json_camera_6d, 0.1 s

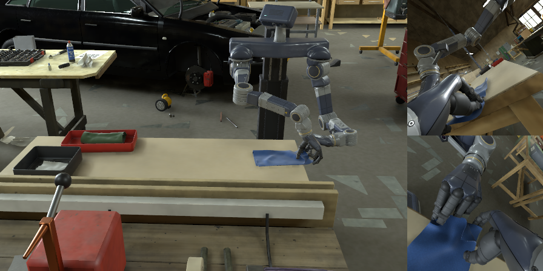R 483 110 1879, -27 87 41, 96 29 2, 62, tips 15 8 125, 24 85 125, 7 85 125, -10 41 66, -22 39 58. L 489 74 1968, -71 67 22, 70 61 37, 0, tips 14 -40 125, 24 -46 124, 7 -49 126, -10 -43 56, -22 -41 51. Base. Camera 1744, -1 -90 -43
{"right": {"position": [0.483, 0.110, 1.879], "rotation": [0.102, -0.399, 0.911, 0.957, 0.288, 0.019], "gripper": 0.062, "thumb": [0.015, 0.008, 0.125], "index": [0.024, 0.085, 0.125], "middle": [0.007, 0.085, 0.125], "ring": [-0.010, 0.041, 0.066], "little": [-0.022, 0.039, 0.058]}, "left": {"position": [0.489, 0.074, 1.968], "rotation": [-0.116, -0.419, 0.900, 0.699, 0.609, 0.374], "gripper": 0.000, "thumb": [0.014, -0.040, 0.125], "index": [0.024, -0.046, 0.124], "middle": [0.007, -0.049, 0.126], "ring": [-0.010, -0.043, 0.056], "little": [-0.022, -0.041, 0.051]}, "base": [0.000, 0.000, 0.000]}

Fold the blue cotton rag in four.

{"right": {"position": [0.487, 0.109, 1.877], "rotation": [0.133, -0.411, 0.902, 0.957, 0.291, -0.008], "gripper": 0.062, "thumb": [0.015, 0.008, 0.125], "index": [0.024, 0.085, 0.125], "middle": [0.007, 0.085, 0.125], "ring": [-0.010, 0.040, 0.066], "little": [-0.021, 0.040, 0.059]}, "left": {"position": [0.489, 0.074, 1.968], "rotation": [-0.116, -0.419, 0.900, 0.700, 0.609, 0.374], "gripper": 0.000, "thumb": [0.018, -0.069, 0.112], "index": [0.020, -0.036, 0.119], "middle": [0.004, -0.035, 0.118], "ring": [-0.010, -0.042, 0.056], "little": [-0.021, -0.041, 0.051]}, "base": [0.000, 0.000, 0.000]}
